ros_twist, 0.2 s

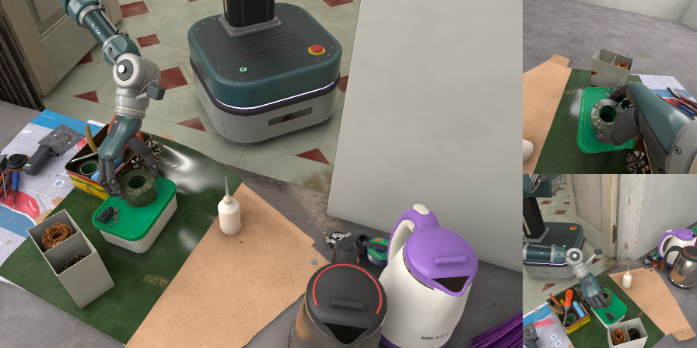R 407 -461 107, 41 14 -90, 34 -94 0, 64, tips 16 8 125, 21 87 125, 4 87 125, -13 80 122, -27 83 109. Camera 1061 -455 785, -62 26 -74, 40 92 -1

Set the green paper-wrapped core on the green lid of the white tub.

twist: {linear: {x: 0.001, y: -0.001, z: -0.002}, angular: {x: 0.00, y: 0.00, z: 0.00}}
gripper: {position: 0.050}
thumb: {thumb_x: 0.000, thumb_y: 0.000, thumb_z: 0.000}
index: {index_x: 0.000, index_y: 0.000, index_z: 0.000}
middle: {middle_x: 0.000, middle_y: 0.000, middle_z: 0.000}
ring: {ring_x: 0.000, ring_y: 0.000, ring_z: 0.000}
little: {little_x: 0.000, little_y: 0.000, little_z: 0.000}
